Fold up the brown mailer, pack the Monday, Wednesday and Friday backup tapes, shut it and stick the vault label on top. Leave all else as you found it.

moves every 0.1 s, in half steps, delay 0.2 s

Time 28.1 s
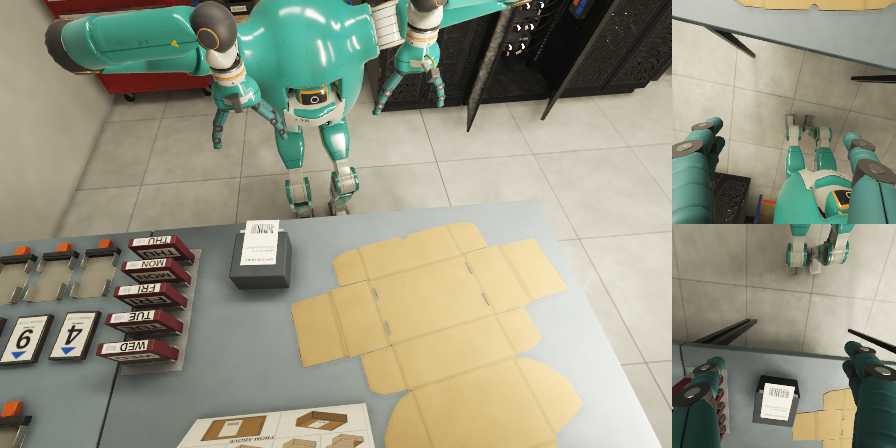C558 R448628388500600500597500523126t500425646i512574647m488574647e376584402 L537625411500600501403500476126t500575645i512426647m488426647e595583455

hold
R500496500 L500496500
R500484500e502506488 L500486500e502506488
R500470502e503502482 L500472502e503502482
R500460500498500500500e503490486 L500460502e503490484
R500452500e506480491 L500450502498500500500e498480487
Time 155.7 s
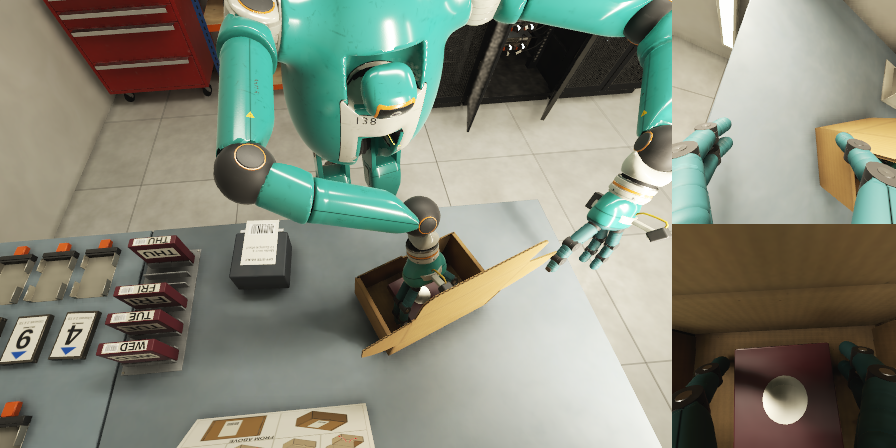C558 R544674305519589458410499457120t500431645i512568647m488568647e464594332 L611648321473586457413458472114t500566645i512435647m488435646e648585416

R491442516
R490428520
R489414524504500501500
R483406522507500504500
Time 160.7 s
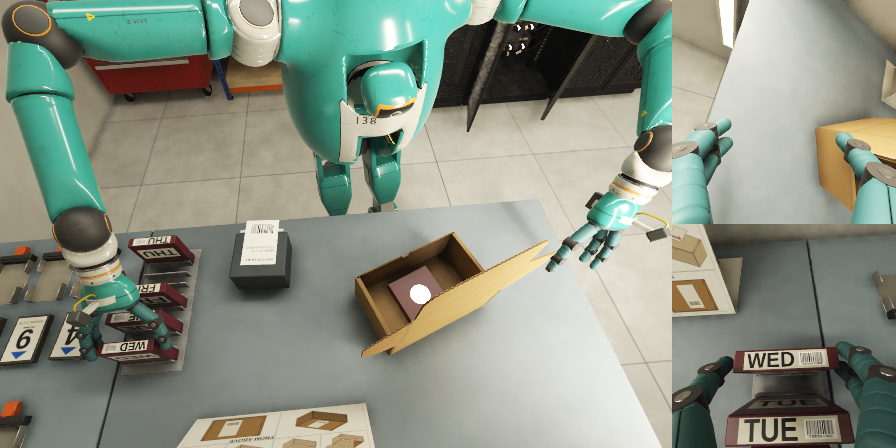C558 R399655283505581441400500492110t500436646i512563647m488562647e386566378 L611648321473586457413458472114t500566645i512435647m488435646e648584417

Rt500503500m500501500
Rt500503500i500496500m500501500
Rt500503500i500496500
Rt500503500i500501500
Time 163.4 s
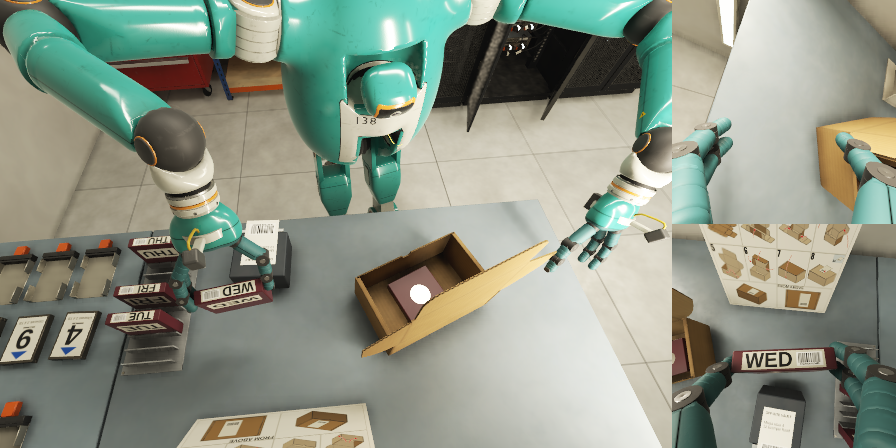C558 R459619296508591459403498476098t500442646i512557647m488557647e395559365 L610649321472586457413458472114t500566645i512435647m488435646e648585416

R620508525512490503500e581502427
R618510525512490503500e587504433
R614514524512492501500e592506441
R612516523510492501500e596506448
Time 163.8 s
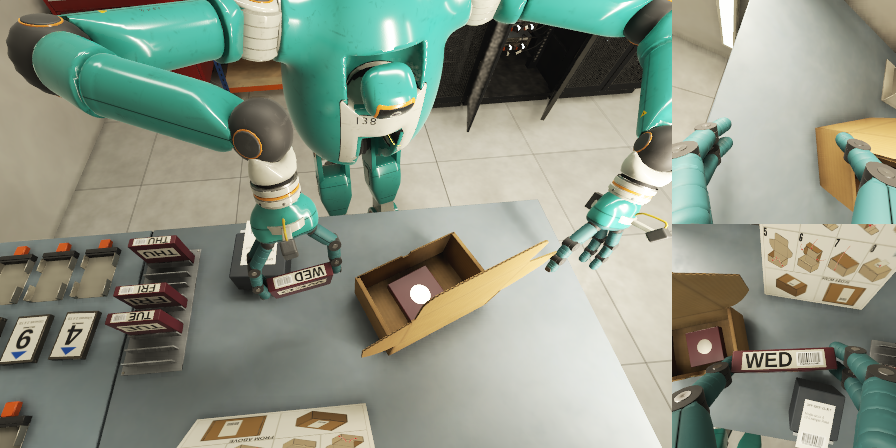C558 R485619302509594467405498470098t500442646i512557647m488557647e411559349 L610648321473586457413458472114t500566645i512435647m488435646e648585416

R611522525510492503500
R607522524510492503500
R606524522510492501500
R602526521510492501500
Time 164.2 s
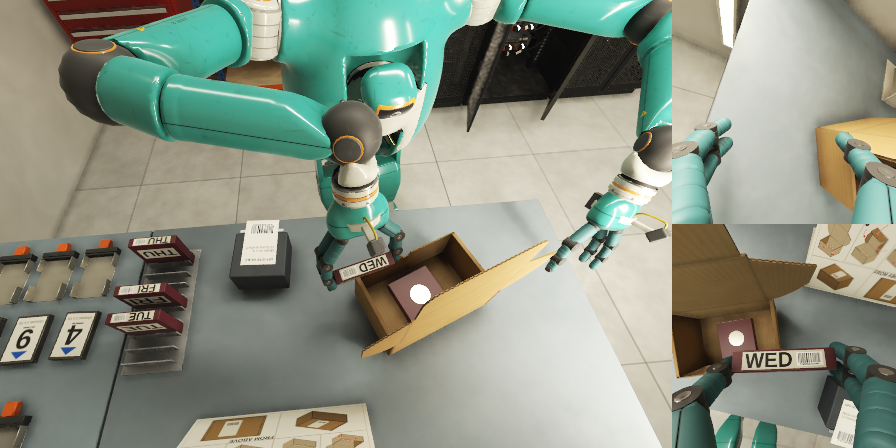C558 R510623307508597476407499464098t500442646i512557647m488557647e432561338 L610649321473586457413459472114t500566645i512435647m488435646e648585416

R598526521508492502500
R578520518506494502500
R554514513504496501500
R526506505502498499500
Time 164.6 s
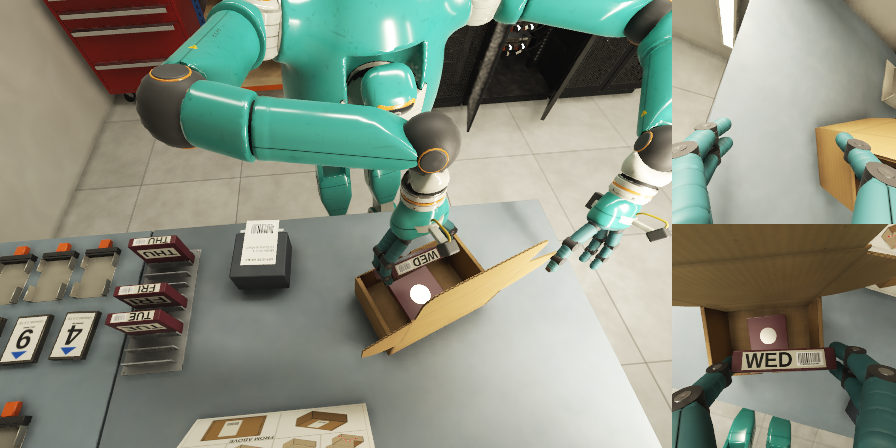C558 R532629312508598483409500459098t500442646i512557647m488557647e454565332 L611648321473586457413459472114t500566645i512435647m488435646e648585416

R508500502
hold
hold
hold
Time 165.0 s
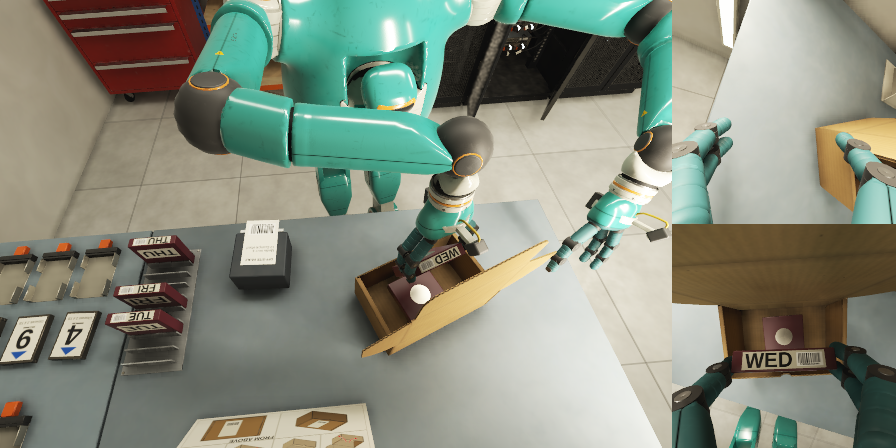C558 R540631314508599486410501457098t500442646i512557647m488557647e461567332 L611648321473586457413458472114t500566645i512435647m488435646e648585416

R500524500
R501552498
R499576498
R501582498e509538498
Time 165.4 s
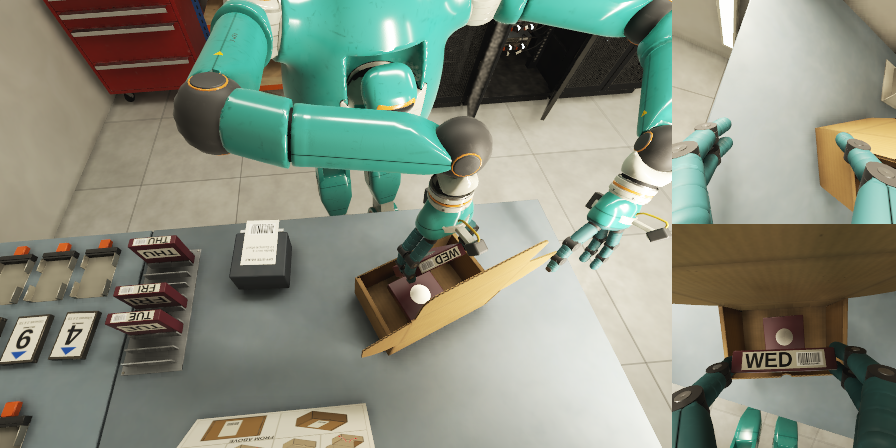C558 R540633314508599485410501457098t500442646i512557647m488557647e461568332 L611648321473586457413458472114t500566645i512435647m488435646e648584416

R501574498
R504556495496500499500
R506542485489500495500
R511536476480500490500
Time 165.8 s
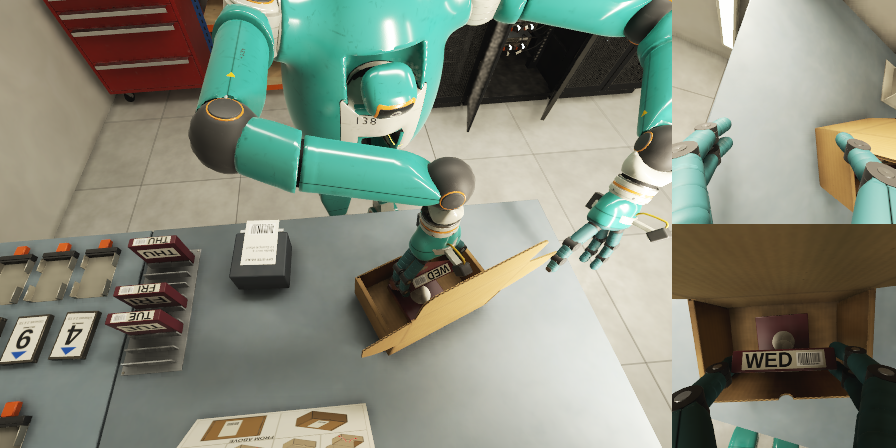C558 R540649313508599485410501457098t500442646i512557647m488557647e463576331 L611648321473586457413458472114t500566645i512435647m488435646e648584417

R511538474472500488500
R511540476471500486500
R509542482475500487500
R508544488480500490500
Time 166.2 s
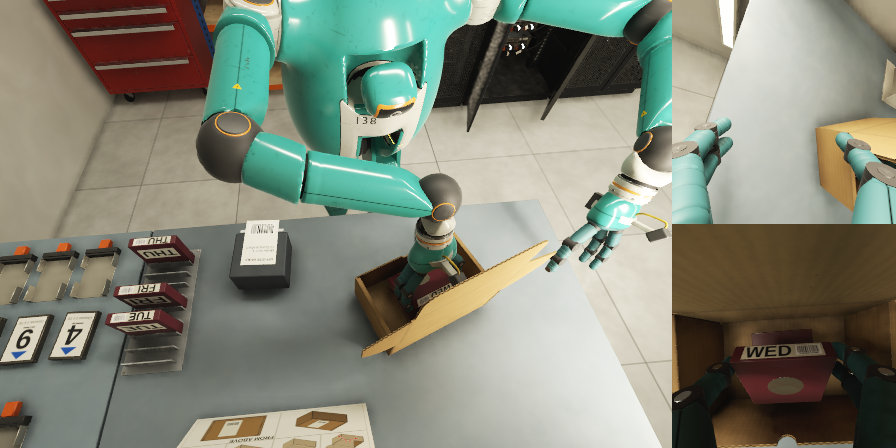C558 R542658309514595472410500457098t500442646i512557647m488557647e463581331 L611649321472586457413458472114t500566645i512435647m488435646e648585416

R504542495483500493500
R501536498485500494500
R502518501
R500506500
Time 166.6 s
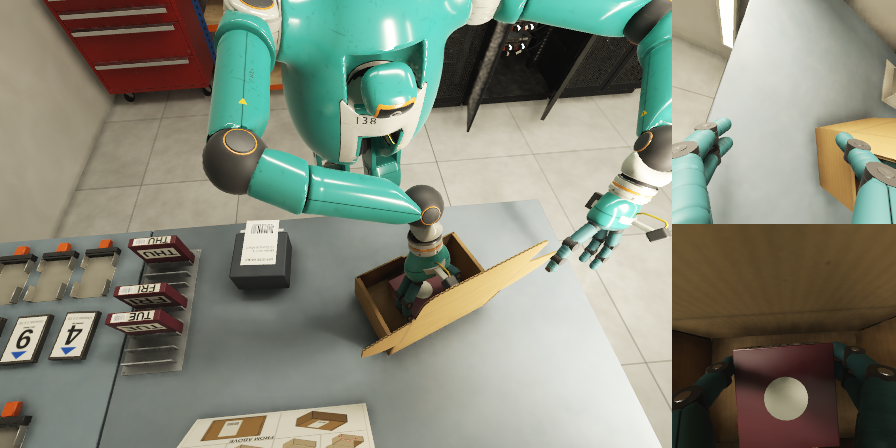C558 R543667305520588458410500457098t500442646i512556647m488557647e462587331 L611648321473586457413458472114t500566645i512435647m488435646e648584417

hold
hold
hold
hold
hold
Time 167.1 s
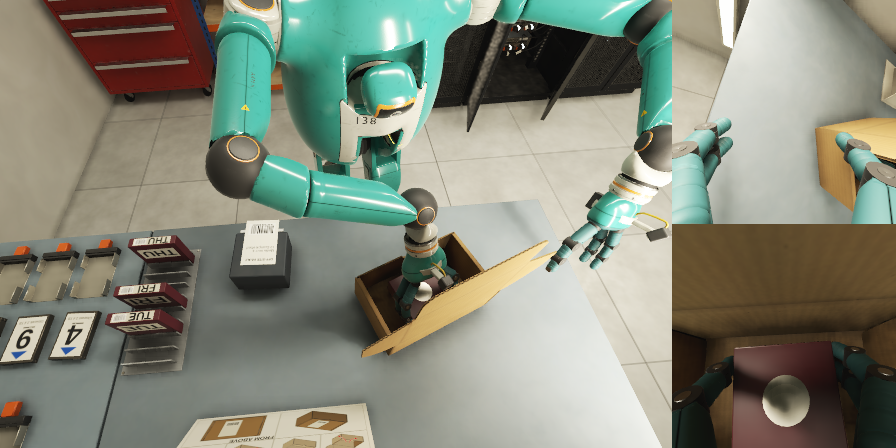C558 R544670305522587455410500457098t500442646i512556647m488557647e462590332 L611648321473586457413458472114t500566645i512435647m488435646e648584417

R498498499
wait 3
Rt500505500i500496500m500497500
Rt500501500i500500501m500500501
Rt500498500i500502500m500502500
Rt500497500i500503500m500503500
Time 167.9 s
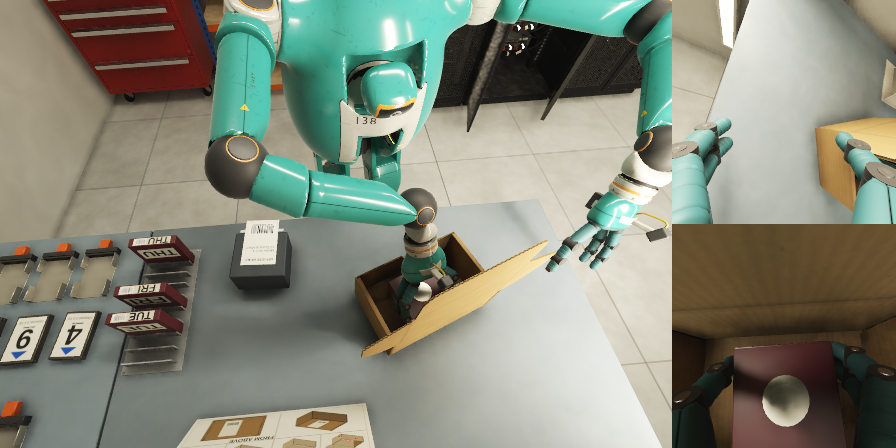C558 R543669305522587455410500457098t500442646i512557647m488557647e462590332 L611648321473586457413458472114t500566645i512435647m488435646e648584417

Rt500496500i500503500m500503500
Rt500492500i500508500m500508500
Rt500492500
Ri500506499m500505499
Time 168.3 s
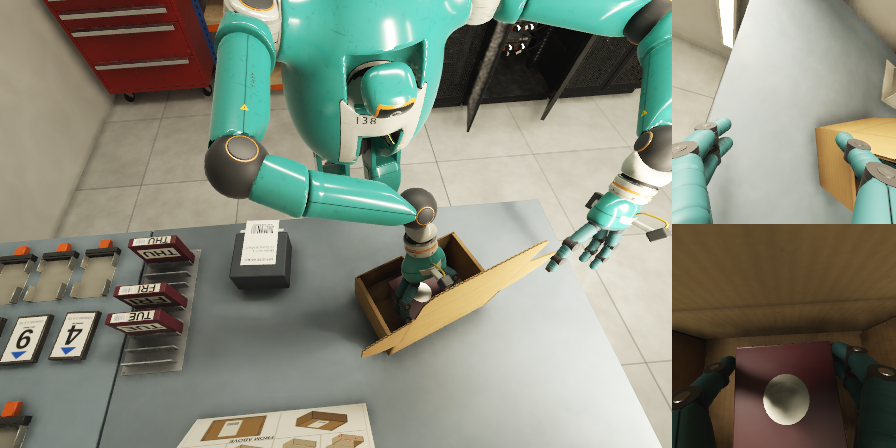C558 R543669305522586455410500457106t500438646i512560648m488561647e462590332 L611648321473586457413458472114t500566645i512435647m488435646e648584417

hold
hold
Rm500501500
hold
R499488502
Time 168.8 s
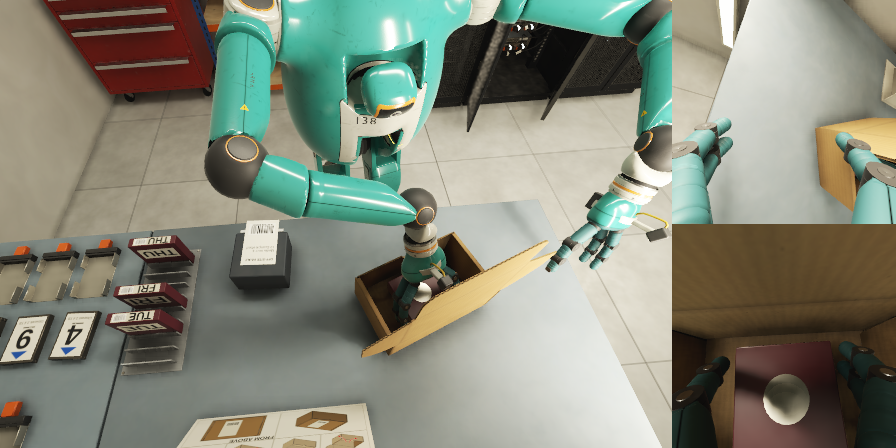C558 R543669305522587455410500457120t500431646i512567647m488567647e462590332 L611648321473586457413458472114t500566645i512435647m488435646e648584417

R495468509
R494446515
R490432520e484452498
R485422523506500502500e480440498
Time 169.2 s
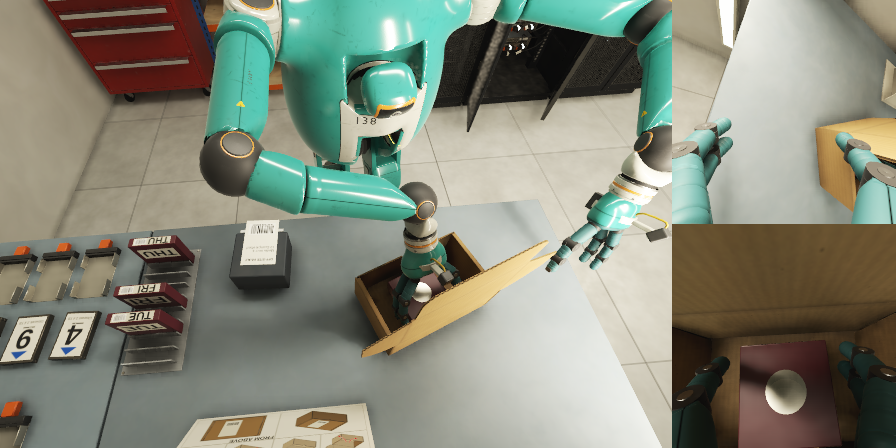C558 R543665306522586455410500457120t500431646i512568647m488568647e461588331 L611648321472586457413458472114t500566645i512435647m488435646e648584417

R476418526515500506500
R450426521514502508500
R414444509507506506500
R387462501499508502500
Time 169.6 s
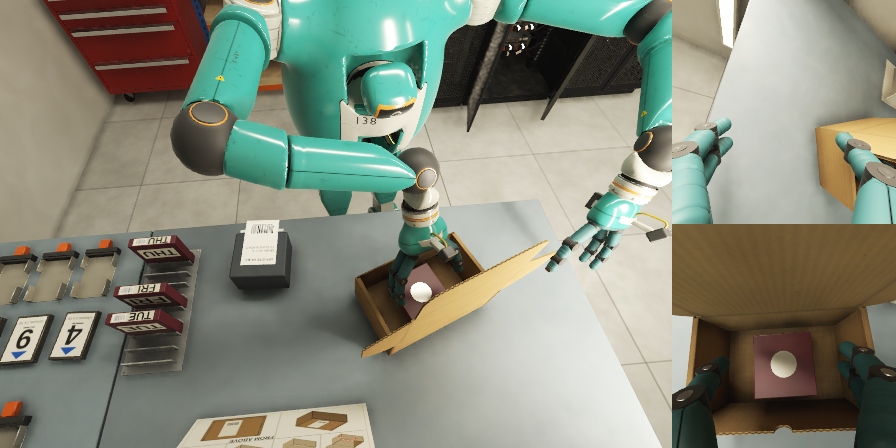C558 R538648312520590460410501457120t500431646i512568647m488568647e457576331 L611648321472586457413458472114t500566645i512435647m488435646e648585416

R380468499496510499500
R380470499496510499500e385470540
R380472499496508499500e386470551
R378478499496508499500e389476562
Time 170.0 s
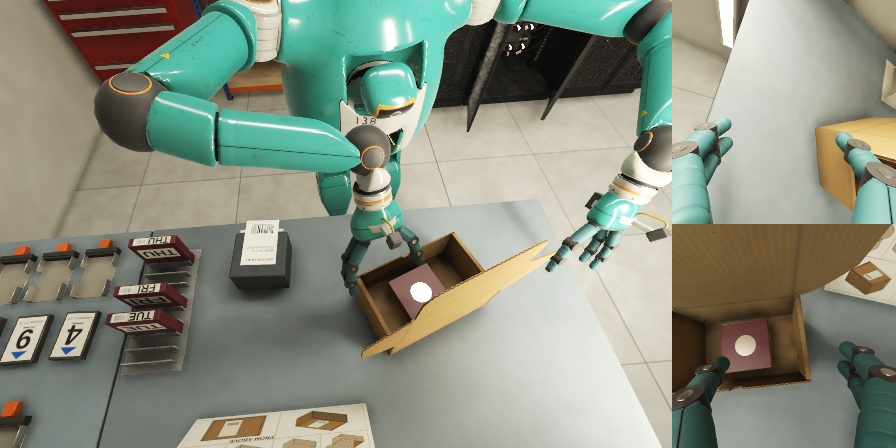C558 R514639312517589458407500463120t500431646i512568647m488568647e436568335 L610648321472586457413458472114t500566645i512435647m488435646e648585417

R376482498496510499500e392482573
R378484497494510498500e399484584
R378490499496510501500e408484590
R376492498496510501500
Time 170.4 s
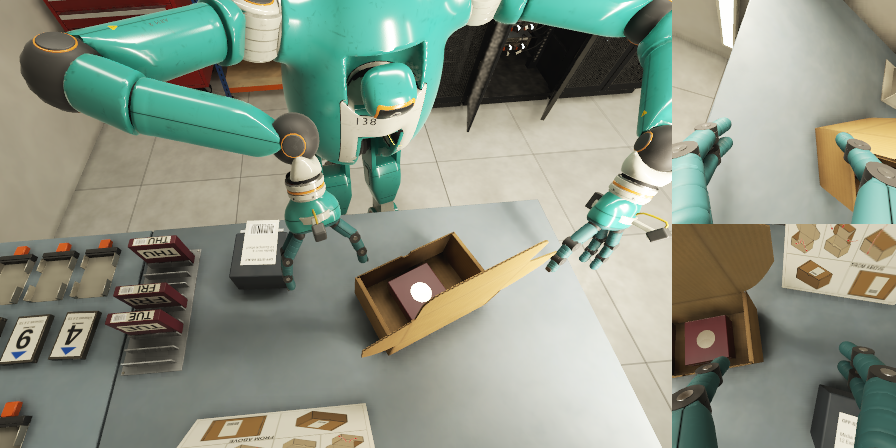C558 R488634312515588454405500469120t500431646i512568647m488568647e411563348 L611648321472586457413458472114t500566645i512435647m488435646e648585417

R378496499496508499500
R380496497494508498500
R382500498496510499500
R386502499496510499500
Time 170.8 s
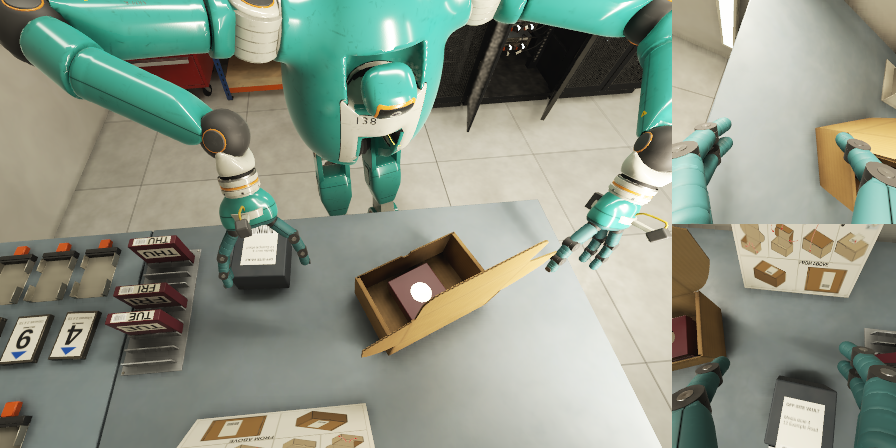C558 R461633311513586450403500475120t500431646i512568647m488568647e392560369 L611648321472586457413458472114t500566645i512435647m488435646e648585416

R390506498496508499500
R392510499496508501500
R395512497496508501500
R399514498496508499500e490498557
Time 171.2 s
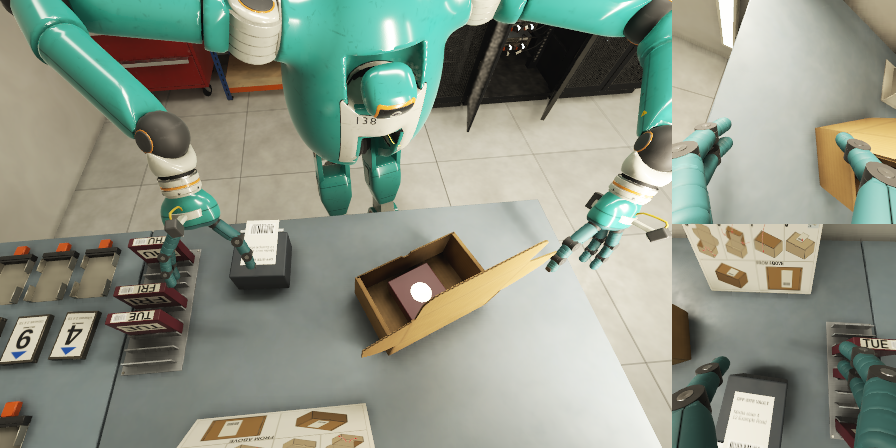C558 R437634311510584447402500482120t500431646i512568647m488568647e384557390 L611648321472586457413458472114t500566645i512435647m488435646e648585417

R402516499496508499500e493498548
R405516498494506498500e498496537
R405518498496506499500
R418516498496508499500
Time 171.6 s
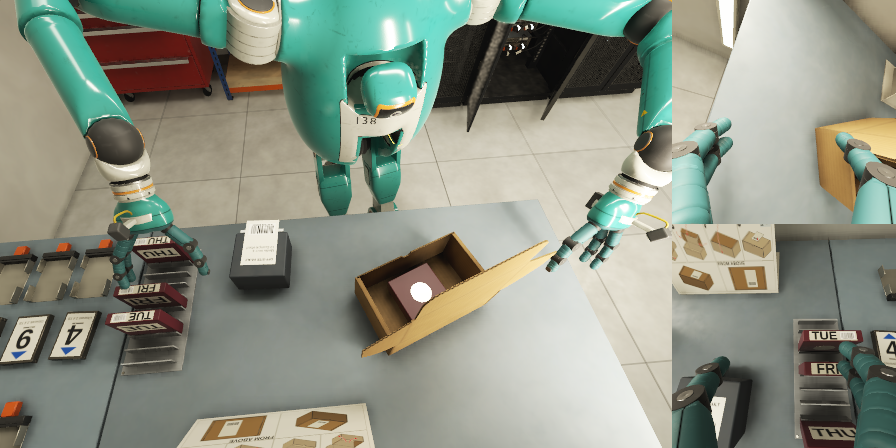C558 R415637310508582443401500487120t500431646i512568647m488568647e381556403 L611648321473586457413458472114t500566645i512435647m488435646e648584417

R436512499
R458508501
R482502499500502500500
R496500499
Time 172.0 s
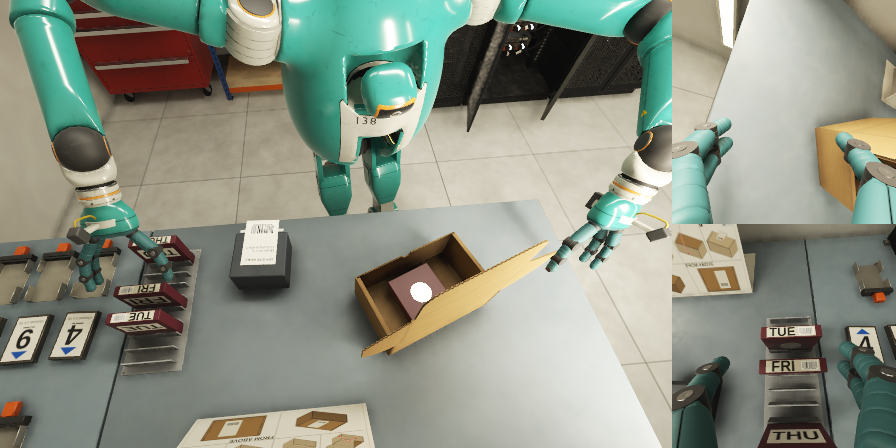C558 R398640310506581441400501491120t500431646i512568647m488568647e382555407 L611648321473586457413458472114t500566645i512435647m488435646e648584417

hold
hold
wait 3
R502500501
hold
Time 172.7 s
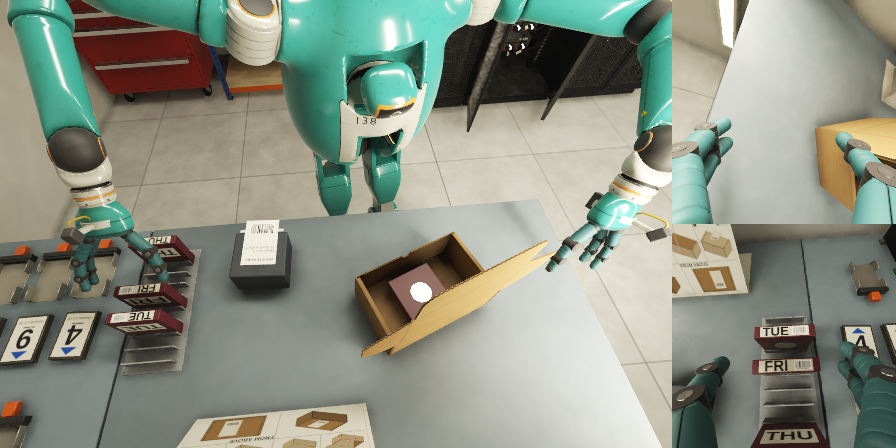C558 R397640310505581441400501492120t500431646i512568647m488568647e382555407 L611648321473586457413458472114t500566645i512435647m488435646e648584417

R502500501
hold
hold
R499522502
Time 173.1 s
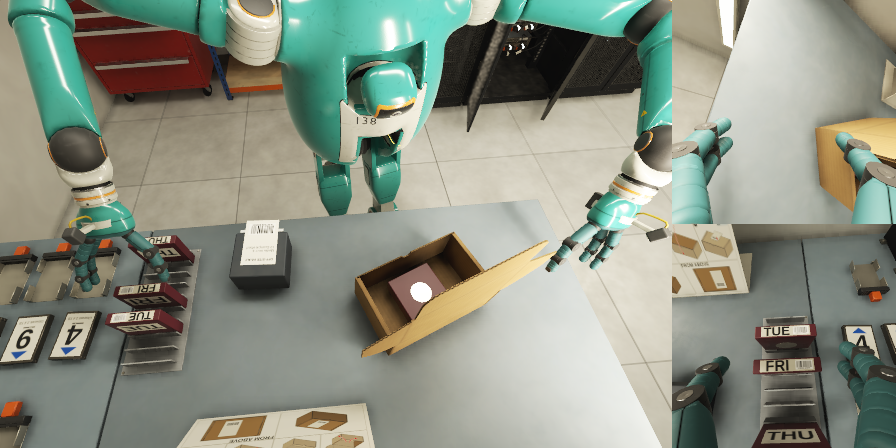C558 R397640310506581441400501492120t500431646i512568647m488568647e382555407 L611648321473586457413458472114t500566645i512435647m488435646e648584416

R499544502
R500554500
R501550498
R500546500
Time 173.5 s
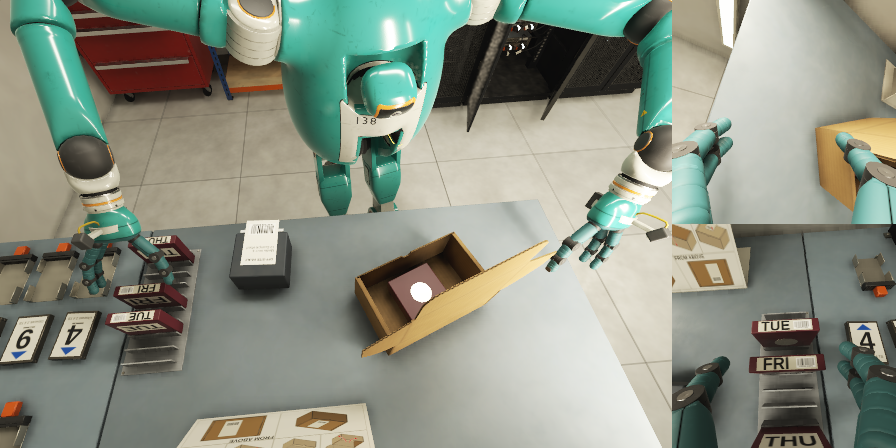C558 R397646310506581441400501492120t500431646i512568647m488568647e382555405 L611648321473586457413458472114t500566645i512435647m488435646e648584417

R499538502
R500522500
R500508500
hold
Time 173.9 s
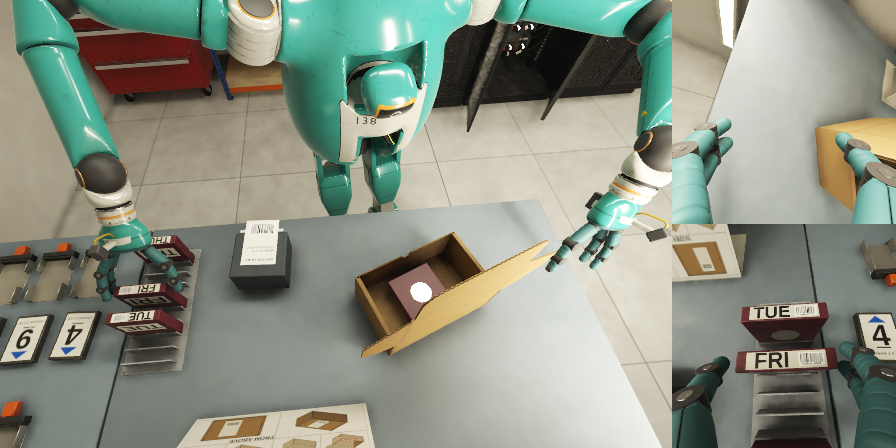C558 R397655310506581441400501492120t500431646i512568647m488568647e382558399 L611648321473586457413458472114t500566645i512435647m488435646e648584416

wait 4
R498500499
hold
hold
hold
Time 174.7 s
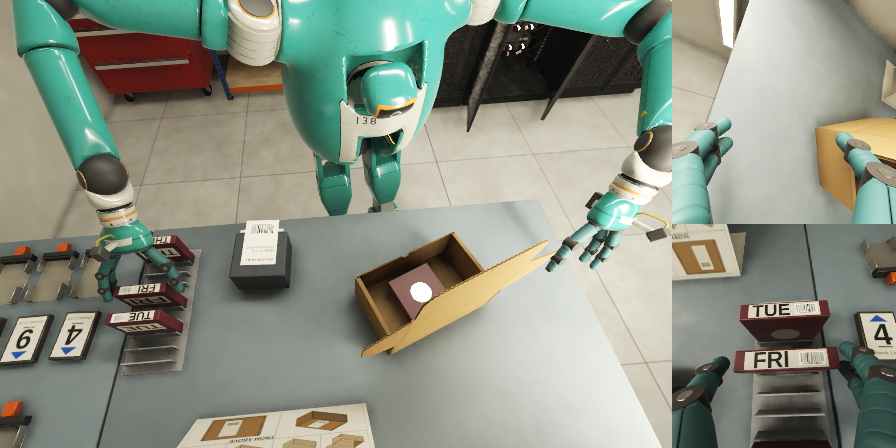C558 R397655310506581441400501492120t500431646i512568647m488568647e382558398 L611648321473586457413458472114t500566645i512435647m488435646e648584417

Rt500505500i500495500m500495500
hold
Rt500505500i500495500
Ri500495500m500496500
Rt500502500i500495500m500496500
Rt500502500i500495500m500496500
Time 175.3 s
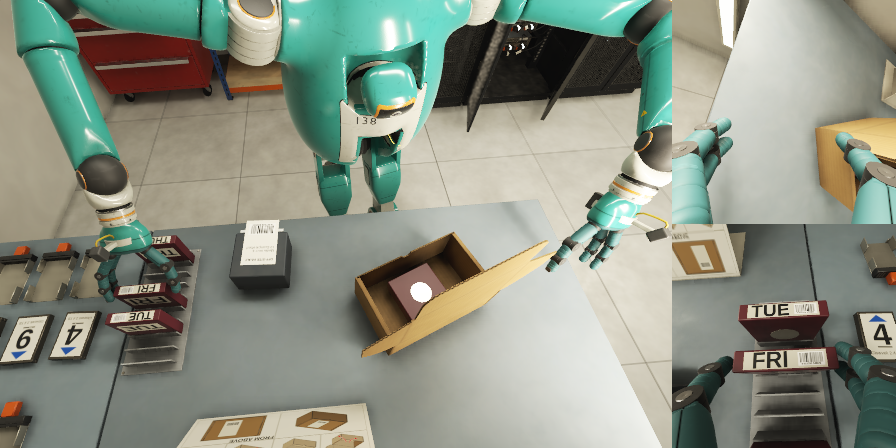C558 R397655310506581441400501492109t500436646i512562647m488563647e382558398 L611648321473586457413458472114t500566645i512435647m488435646e648584416

Rt500503500i500495500m500496500
Rt500503500i500501500m500496500
Rt500503500m500496500
Rt500503500m500496500
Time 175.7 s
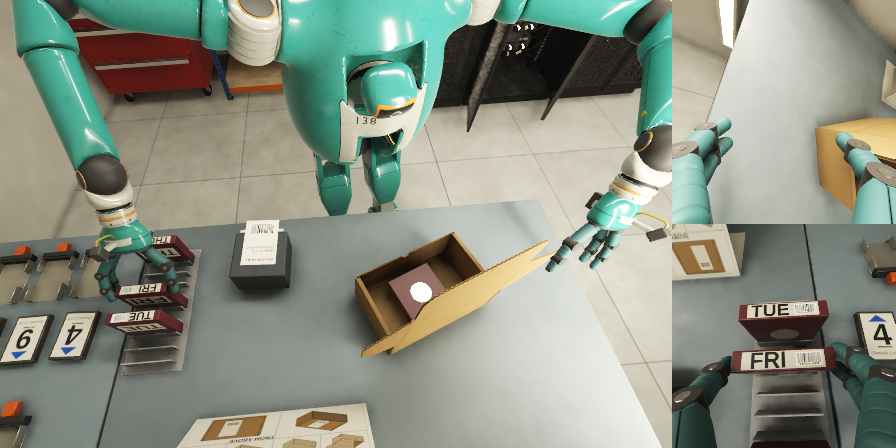C558 R397655310506581441400501492102t500439646i512557647m488558647e382558398 L611648321473586457413458472114t500566645i512435647m488435646e648584416

Rt500501500i500497500m500499500
Rt500505501i500494501m500496501
Rt500509501i500491501m500493501
Rt500510501i500492501m500492501
R500488500t500511501i500492501m500491501
R500468500
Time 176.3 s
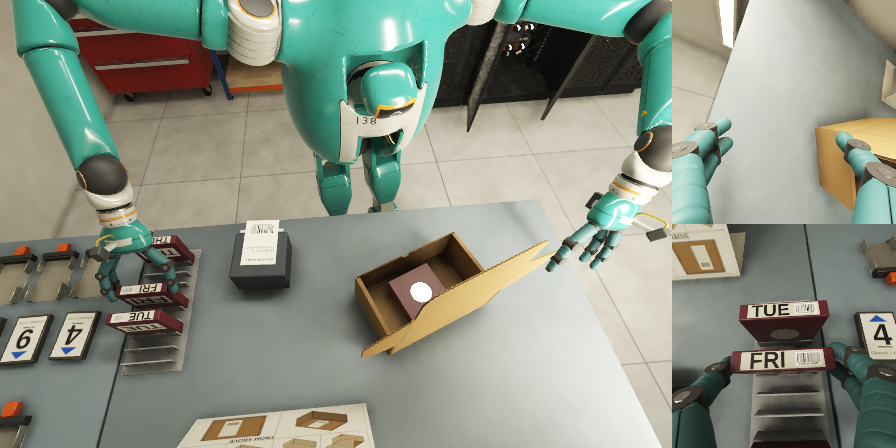C558 R397655310506581441400501492098t500441646i512556647m488556647e382558398 L611648321473586457413458472114t500566645i512435647m488435646e648584416

R500450500
R502440501e500490537
R500426500e500492546
R500410500
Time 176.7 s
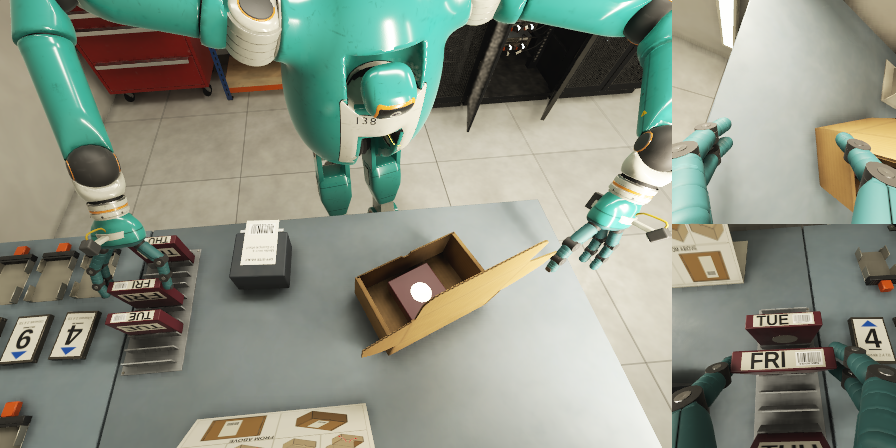C558 R397648310505581441400501492098t500441646i512556647m488556647e382556402 L611648321473586457413458472114t500566645i512435647m488435646e648584416

R518406501502498501500
R552420500504496501500
R585444501508494502500
R608468501510492503500
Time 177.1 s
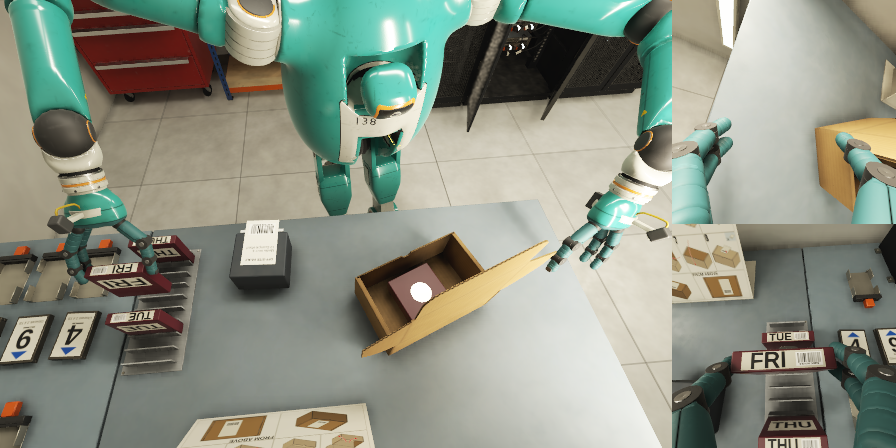C558 R400629310506581442400501491098t500442646i512556647m488556647e382554411 L610648321473586457413458472114t500566645i512435647m488435646e648584416

R620482501512492503500
R622486501512492503500
R622486501512490503500
R622486501510490503500
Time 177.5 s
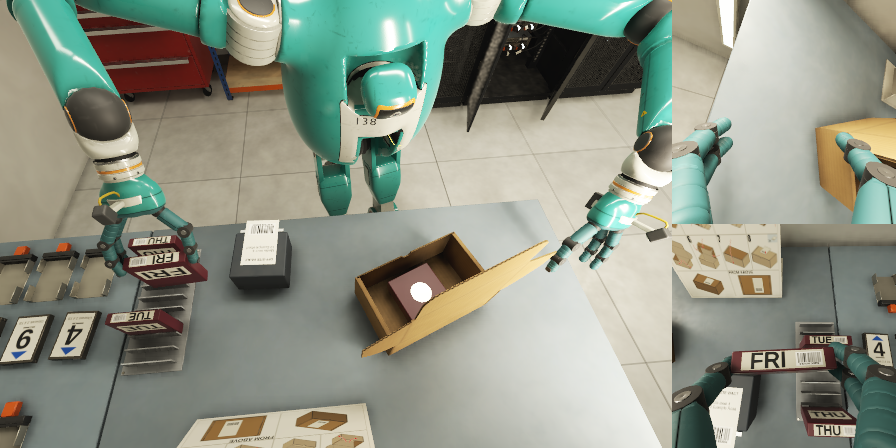C558 R423623311507586449401499486098t500442646i512556647m488556647e382554405 L611648321473586457413458472114t500566645i512435647m488435646e648585416

R622486501510490503500
R622488503512490503500
R622490503512492501500e551510386
R622492501512492501500e565504389
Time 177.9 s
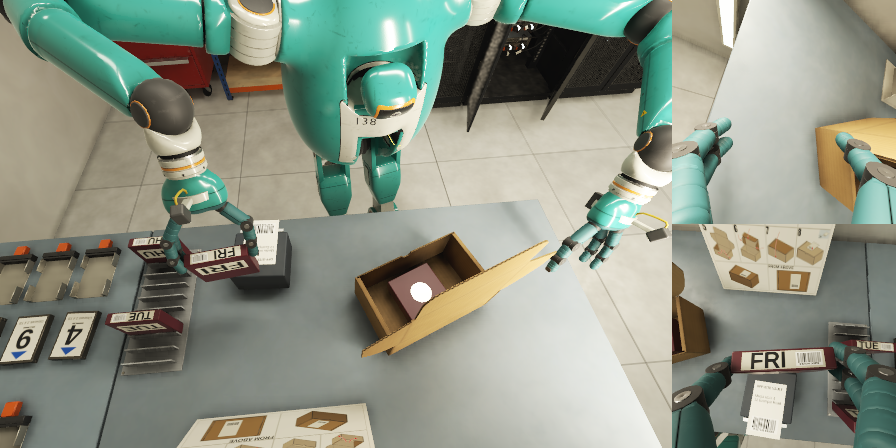C558 R450620311508590456402498478098t500442646i512556647m488556647e386557385 L611648321473586457413459472114t500566645i512435647m488435646e648585416

R622492501512490503500e576504393
R622498501512490503500e587506398
R624500502512490503500e598506405
R622502501510490501500e604506417
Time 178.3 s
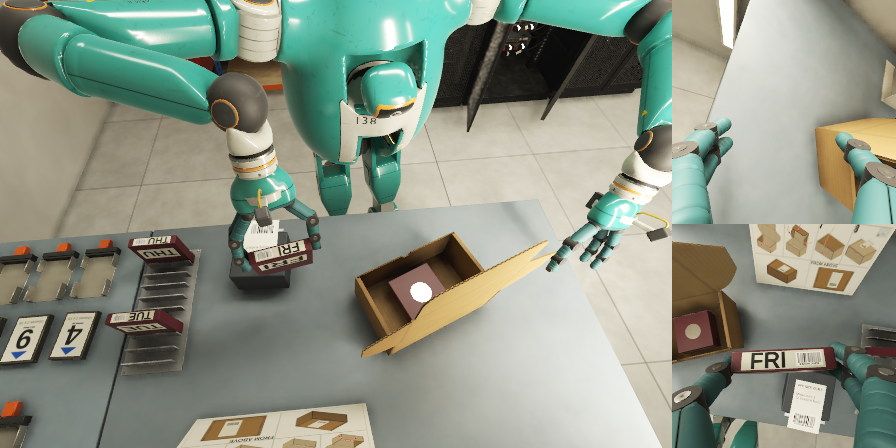C558 R477619312509593465404498472098t500442646i512556647m488556647e399559361 L611648321473586457413458472114t500566645i512435647m488435646e648584417

R620506503510492501500e607506430
R620512503512492503500
R618514502510490503500
R614524501510492503500
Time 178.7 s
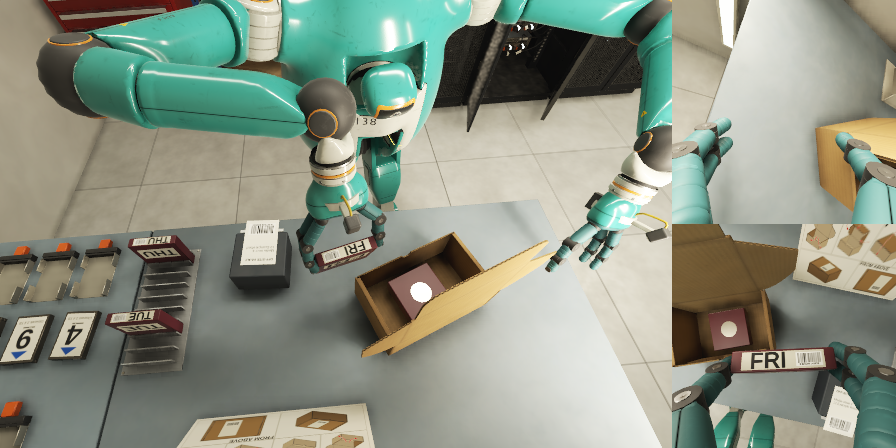C558 R503620313509596474406499466098t500442646i512556647m488556647e422560342 L611648321473586457413458472114t500566645i512435647m488435646e648585416

R608528501510492501500
R601532504510492501500
R584532503508494500500
R564528501504496501500
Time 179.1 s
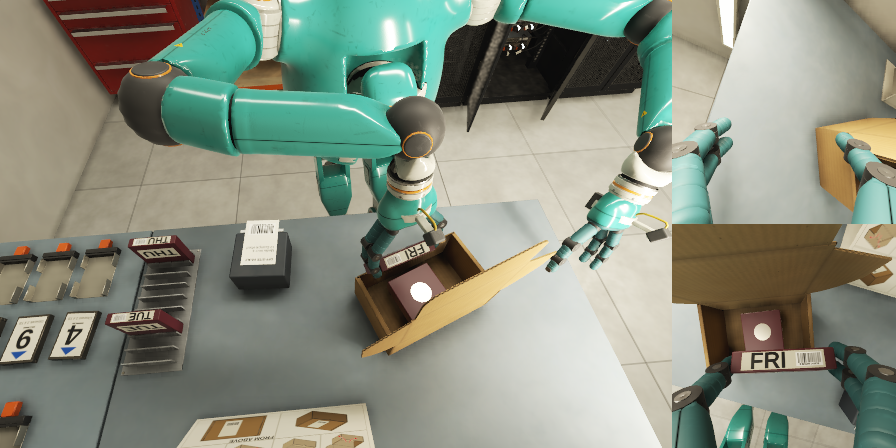C558 R527626313508598482408500460098t500442646i512556647m488556647e446564333 L611648321473586457413458472114t500566645i512435647m488435646e648584416

R539518501502496501500
hold
hold
R498498499
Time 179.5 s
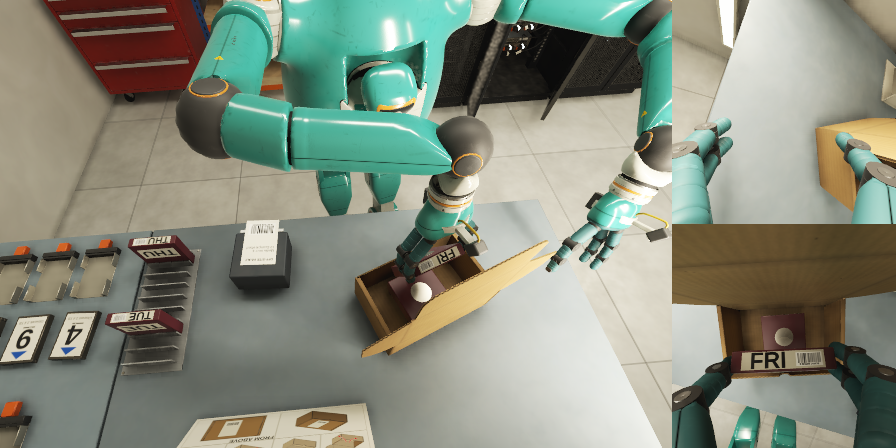C558 R539631314507599486410500457098t500441646i512556647m488556647e461569332 L611648321473586457413458472114t500566645i512435647m488435646e648584416

hold
hold
R500520500
R500544500
R500564500
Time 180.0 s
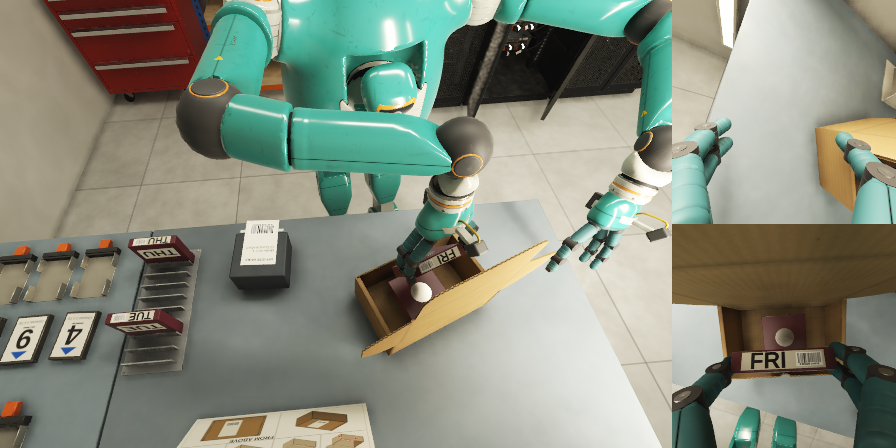C558 R539631314507599486410500457098t500442646i512556647m488556647e461569332 L611648321473586457413458472114t500566645i512435647m488435646e648584416

R500568500
R503556497497500497500e504524499
R505540489493500496500
R507530481485500494500
